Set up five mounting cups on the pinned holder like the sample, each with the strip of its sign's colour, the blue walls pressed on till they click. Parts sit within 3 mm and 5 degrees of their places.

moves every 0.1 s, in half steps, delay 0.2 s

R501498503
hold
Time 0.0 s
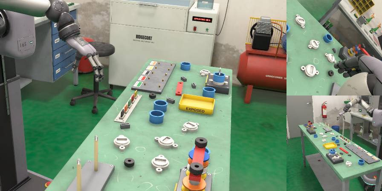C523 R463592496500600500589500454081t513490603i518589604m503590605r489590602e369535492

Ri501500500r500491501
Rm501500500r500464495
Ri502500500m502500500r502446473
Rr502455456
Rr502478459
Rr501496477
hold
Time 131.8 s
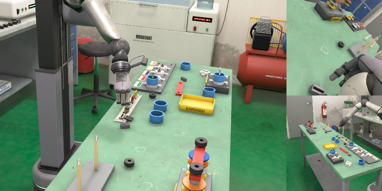C523 R494625513513599498501498400018t513518605i513561605m506537562r492534555e443533573

Rt500475498i504522498m498547538
Ri506516498m501544527
Rt500489498m502537509
Rm502518500
hold
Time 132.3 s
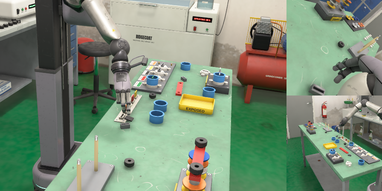C523 R494625513513599498501498400073t513494604i517586605m503572605r492534555e443533573

R500498500t500504501i500494501m500496499
R499498497500492504500t500511501i500486501m500488500
R499498493500480509500t500516501m500488500
R498498486500466513500i500489500m500488500
R498498478500456518500t500511500i500489500m500488500
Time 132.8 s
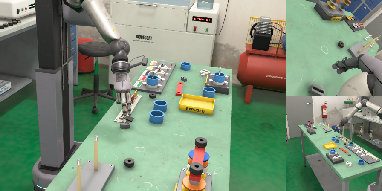C523 R494625512513599498502498400077t513493604i520582606m505583605r492534555e443533573

R498502478500456518500t500512500i500489500m500488500
R498504483499464515500t500513500i500489500m500488500
R498504490499476511500t500511500i500489500m500489500
Rt500508500i500494500m500495500
Rt500503500i500496500m500495500
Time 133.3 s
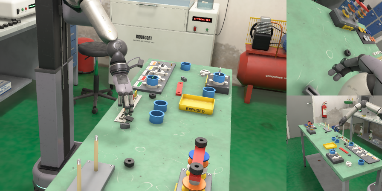C523 R493626509503600500527500404039t513513605i520565606m505565605r492534555e443535572

Rt500500499i500498500m500499500
Rt500504499i499496499m500496499r500500499
Rt500502500i500499500m500499500r499500500
R500504504t500504499i500498499m500498499r500500499
R500530504500504500500t501508498i500496499m500496499r500500498
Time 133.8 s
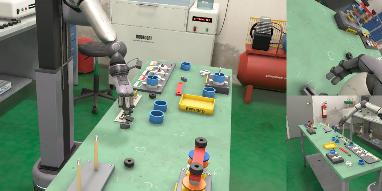C523 R493626508500600500532500405023t513521604i520556605m505557605r492534555e443536572

R499558506500508500500t500499500i500501500m500501500r500500501e512540490
R498568504r500500501
R498562504t499499502i500498501m500498501
R499544502t500502501
R498528504t500504500i500495500
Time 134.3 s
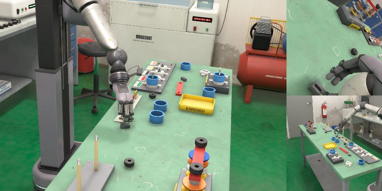C523 R493634508500600500529500404021t513523604i520556605m505557605r491534555e444541571

Rt500506500i500494500m500495500
Rt500505500i500494500m500495500
Rt500502500i500498500m500495500
Rt500504499i499497499m500499499
Rt501511496i499495498m500497498r500500498
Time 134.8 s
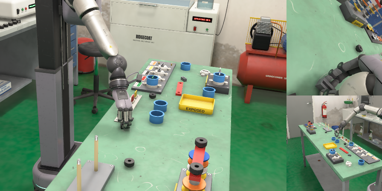C523 R493639509500600500529500404011t513526605i520550606m505551606r491534555e446545570

Rt502518494i498492497m500494497
R501496503t502518493i498491496m500493496r500500497
R501478503i498490496m499492496
R503456506t502517494r500500498
R510422519500494500500m499492497r500500498
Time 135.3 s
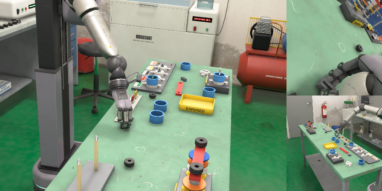C523 R493639509500600500528500404009t513528604i519549605m506550605r491534553e446545570

R518400539500488500500r500500498
R533402576498478499500e507398539
R545422609498470499500r500500498
R555452637500462500500
R560476650500458500500e502446530
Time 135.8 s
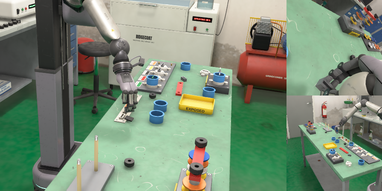C523 R497624515501600500536499407009t512528604i520549605m505550605r492534550e444533573

R560490659500454500500r500501498e497466519
R558496663500454500500
R556498666500454500500
R553498667500454500500
R549498667500454500500r500501499
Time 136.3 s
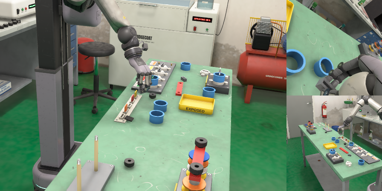C523 R508620545500600499561499421009t512528604i520549605m505550605r491535548e445522579

R544498667501454498500e514506498
R542498668501456498500
R536498670501456498500
R533498670501456498500
R530498669501456498500
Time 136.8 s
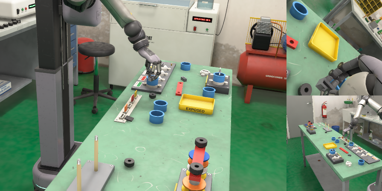C523 R517620577501600499582499443009t512528604i520549605m505550605r491536547e446522579

R526502664501458498500
R521508651500462500500
R514518622500470500500
R510524586501478498500
R503522551
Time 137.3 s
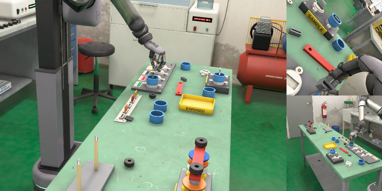C523 R523621609501600499595498468009t512528604i520549605m505550605r491536547e457524581

hold
hold
R500500504
hold
hold
